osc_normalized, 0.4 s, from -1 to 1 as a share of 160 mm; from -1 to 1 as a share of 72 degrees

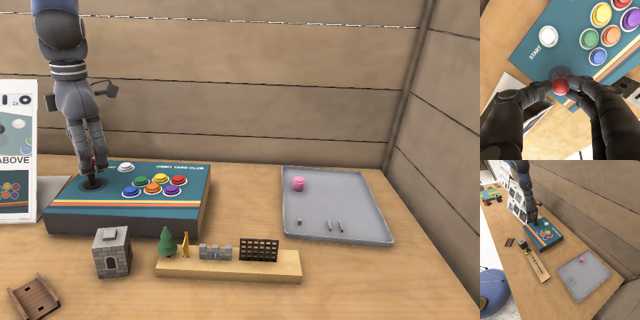R 502 -637 115, 0 0 -100, -100 4 0, 23, tips 0 -25 176, 15 21 177, -15 20 177. Base. Camera -149 -472 443, 65 -60 -47, -67 -74 3

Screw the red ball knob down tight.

[-0.005, -0.009, -0.002, 0.001, 0.003, -0.601, 0.90, 0.000, 0.000, 0.000, 0.000, 0.000, 0.000, 0.000, 0.000, 0.000, 0.000, 0.000, 0.000]
